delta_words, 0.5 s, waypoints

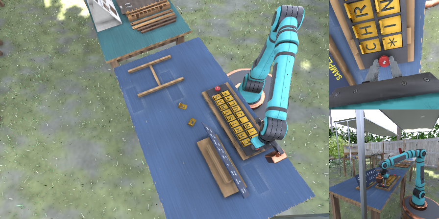R 366 1018 330, 0 100 0, 91 0 41, 28. Base. Camera 1918, -9 87 49, 99 10 0

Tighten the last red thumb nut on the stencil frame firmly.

R down 1 away 1 cw 68 close 28 B500500500
